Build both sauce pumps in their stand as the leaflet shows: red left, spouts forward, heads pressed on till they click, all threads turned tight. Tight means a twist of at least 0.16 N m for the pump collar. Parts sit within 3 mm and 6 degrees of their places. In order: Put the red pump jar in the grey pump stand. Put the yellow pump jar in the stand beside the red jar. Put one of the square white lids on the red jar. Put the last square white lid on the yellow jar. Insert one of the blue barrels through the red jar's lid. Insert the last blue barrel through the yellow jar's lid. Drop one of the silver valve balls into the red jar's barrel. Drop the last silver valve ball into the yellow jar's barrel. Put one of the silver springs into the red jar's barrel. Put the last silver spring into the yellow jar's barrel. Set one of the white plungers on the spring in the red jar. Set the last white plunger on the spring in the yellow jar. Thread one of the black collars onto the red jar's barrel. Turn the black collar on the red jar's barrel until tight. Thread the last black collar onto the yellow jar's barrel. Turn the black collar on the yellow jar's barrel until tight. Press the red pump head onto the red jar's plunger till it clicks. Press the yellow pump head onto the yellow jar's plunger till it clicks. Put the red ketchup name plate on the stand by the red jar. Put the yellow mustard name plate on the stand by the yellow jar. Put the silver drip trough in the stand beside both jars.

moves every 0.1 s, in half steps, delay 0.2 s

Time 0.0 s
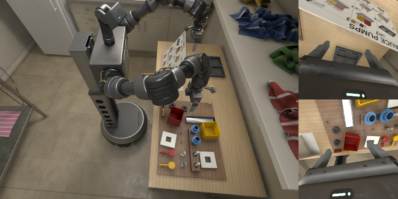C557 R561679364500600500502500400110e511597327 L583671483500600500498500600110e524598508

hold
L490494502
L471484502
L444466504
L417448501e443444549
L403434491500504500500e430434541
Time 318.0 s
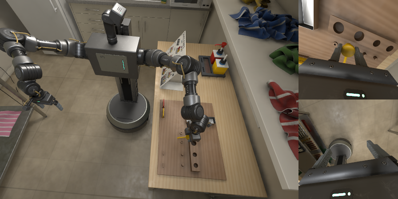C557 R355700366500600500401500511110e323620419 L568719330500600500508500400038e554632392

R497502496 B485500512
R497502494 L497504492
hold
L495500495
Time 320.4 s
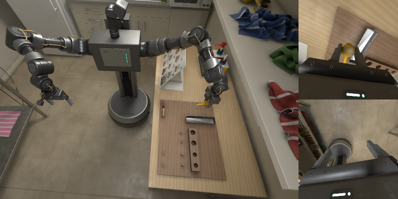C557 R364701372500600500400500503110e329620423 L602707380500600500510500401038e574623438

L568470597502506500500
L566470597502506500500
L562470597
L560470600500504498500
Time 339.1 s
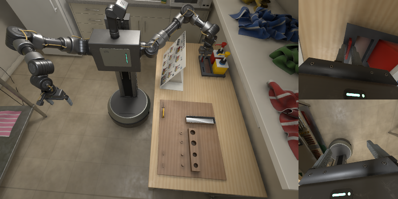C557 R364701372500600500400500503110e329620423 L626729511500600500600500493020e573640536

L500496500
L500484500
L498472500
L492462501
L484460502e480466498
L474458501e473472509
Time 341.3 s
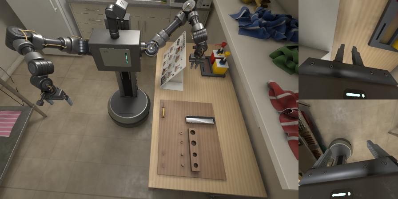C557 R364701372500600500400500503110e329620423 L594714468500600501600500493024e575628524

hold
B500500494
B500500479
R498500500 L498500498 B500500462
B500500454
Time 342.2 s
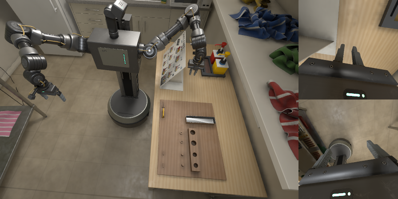C557 R349701382500600500401500515110e321620437 L589714449500600500598500481024e577628508

hold
R500500500
hold
hold
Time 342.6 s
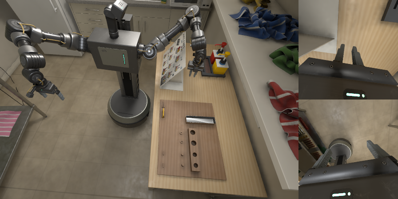C557 R348700384500600500401500516110e320620439 L589714447500600500598500480024e577628506

L500500500
hold
hold
hold
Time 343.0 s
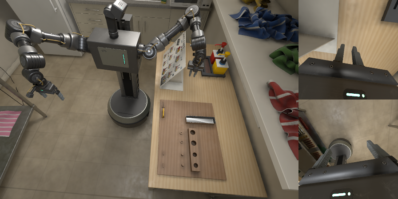C557 R348700384500600500401500516110e320620439 L588714447500600500598500480024e577628506

L500498500
L500492498
L497470488
L493452473
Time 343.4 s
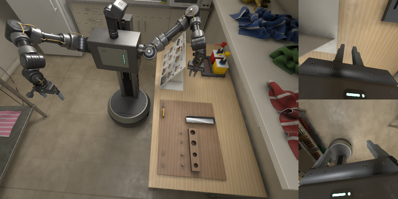C557 R348701384500600500401500516110e320620439 L588714447500600500598500480024e577628506

L486454436500498500500
L479472402500496500500
L474490381500496500500
L471498377500496500500e512476385
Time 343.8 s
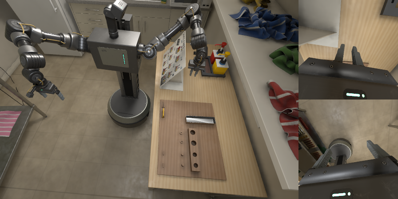C557 R348700384500600500401500516110e320620439 L586706439500600500598500480024e576624502

L459500380498496500500e499472385
L448498385498494500500
L437498390
L432502396498496500500
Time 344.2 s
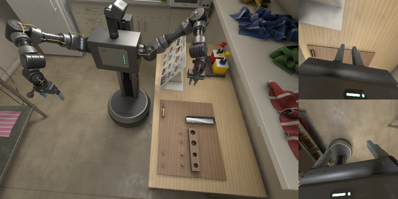C557 R348700384500600500401500516110e320620439 L580705416500600501599500483024e579620479

L425506400498496500500
L417510408498496500500
L408510414498496500500
L403510420498494500500
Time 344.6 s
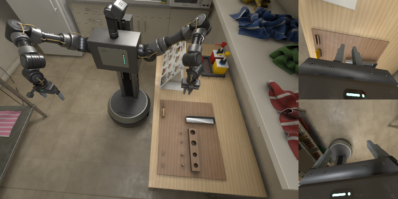C557 R348700384500600500401500516110e320620439 L566706396500600501599500487024e577618458

L399510427
L394512432498496500500
L394512440498496500500e452502415
L398516450e465520420
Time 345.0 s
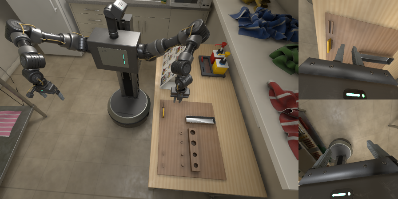C557 R348701384500600500401500516110e320620439 L548708381500600500599500490024e569616439

L423528464499498502500e479528433
L449542478e485526448
L477544489
L491538496
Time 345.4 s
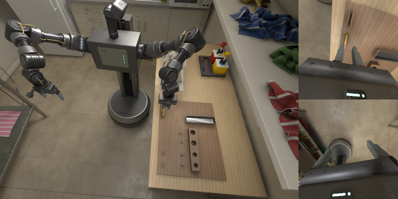C557 R348701384500600500401500516110e320620439 L530713372500600501600500492024e561618423

L500524500
L500514502
hold
L500502500
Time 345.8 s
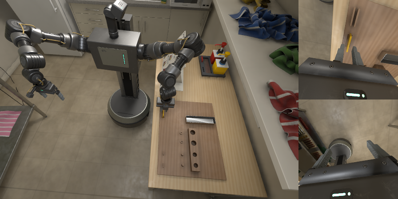C557 R348701384500600500401500516110e320620439 L528720371500600500600500492024e561621418

hold
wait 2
L502514501
L502530501
L502542501
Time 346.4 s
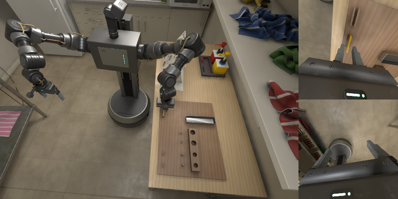C557 R348701384500600500401500516110e320620439 L528720371500600500600500492024e561622418

L502540500
L500530500
L500516502500500498500
hold
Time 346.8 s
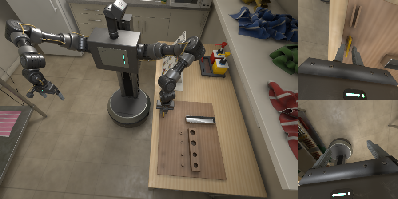C557 R348701384500600500401500516110e320620439 L529728371500600500600500492024e562626414

hold
hold
L500500498500500500476
hold
hold
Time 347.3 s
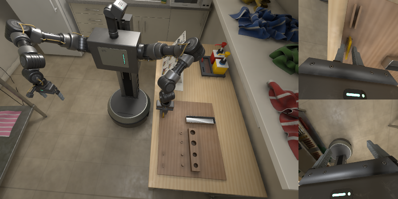C557 R348701384500600500401500516110e320620439 L529729372501600500600499492024e561626414

hold
hold
hold
hold
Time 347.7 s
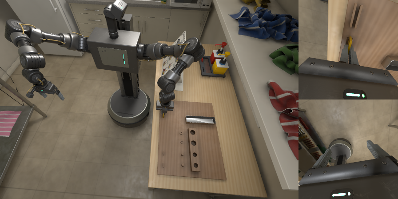C557 R348701384500600500401500516110e320620439 L529729371501600500600499492005e561626414

hold
L500492502
L500482502
L500464500
L502450501
L520428513
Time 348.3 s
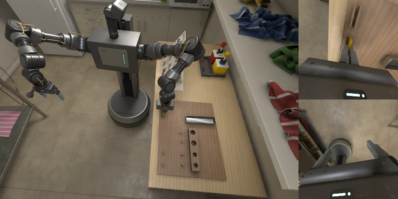C557 R348701384500600500401500516110e320620439 L529727372501600500600499492005e561625415

L542416528
L570422546
L589442558
L601458563
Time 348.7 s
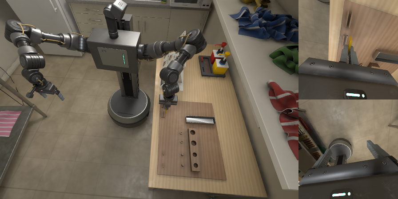C557 R348701384500600500401500516110e320620439 L536711376500600499600500492005e566619427

L603460563502498500500e547502595
L599460565e529488598
L598458570e507472599
L596462577e502476598
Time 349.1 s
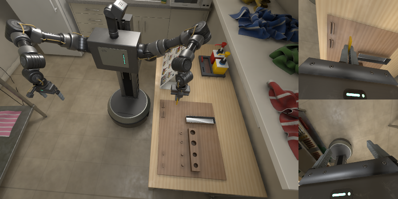C557 R348701384500600500401500516110e320620439 L553704386500600499600500492005e574620441

L595468581e504486596
L590488586e501488593
L587506591e502494588
L584520596e506506587
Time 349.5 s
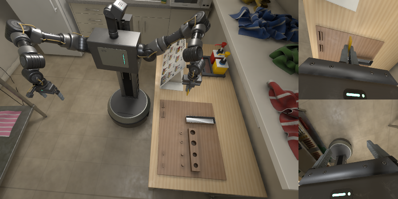C557 R348701384500600500401500516110e320620439 L570697401500600499600500492005e576616461

L581524597
L577526598
L573526601
L570528606
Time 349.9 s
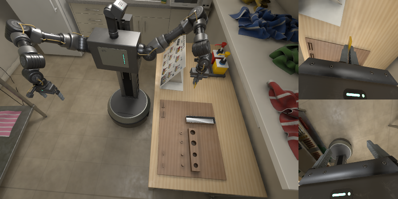C557 R348701384500600500401500516110e320620439 L588701421500600500600500492005e578618482

L567528607
L563528610
L562526612
L556526614
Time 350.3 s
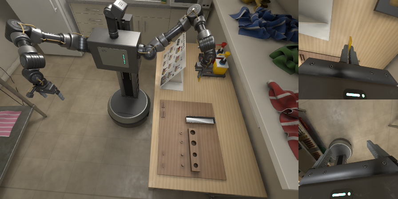C557 R348701384500600500401500516110e320620439 L599706439500600500600500492005e577621494

L552526615
L548526616
L544526615
L540526609e483524554
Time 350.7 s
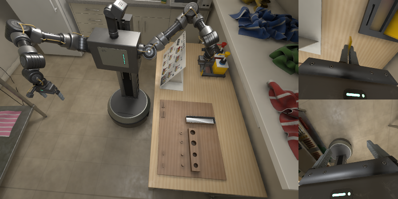C557 R348701384500600500401500516110e320620439 L611712463500600500600500492005e573625510

L536528594e495546555
L534538559e508544531
L532544527e517526502
L532534504e518508481
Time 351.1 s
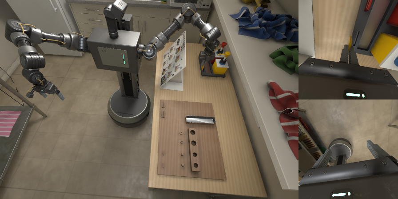C557 R348700384500600500401500516110e320620439 L618718481500600499600500493005e572632520

L530516496e515502480
L520506497500498498500
hold
L500504502
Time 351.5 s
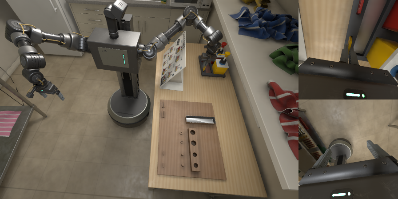C557 R348701384500600500401500516110e320620439 L623722481500600500600500493005e575634516

L500502500
hold
hold
hold
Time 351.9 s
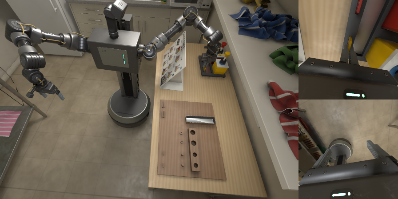C557 R348700384500600500401500516110e320620439 L624723482501600500600499493005e575634516

hold
L498502500
L500506500500502500500
L500510500
L500510500
L500510500
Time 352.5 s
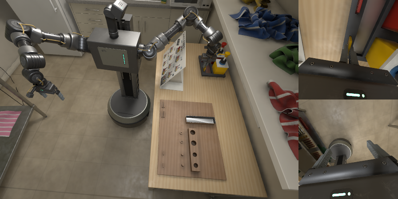C557 R348701384500600500401500516110e320620439 L624723481501600500600499493005e575634516

L500510500
L500512500
L500512500
L500512500
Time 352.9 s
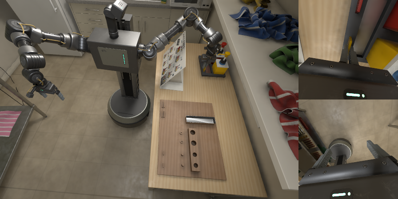C557 R348701384500600500401500516110e320620439 L624726481501600500600499492005e576636516

L500510500
L500510500
L500510500
L500508500
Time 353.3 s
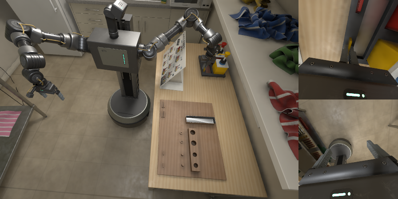C557 R348701384500600500401500516110e320620439 L624728481501600500600499492005e577637517

L500500500
hold
L500500500
hold
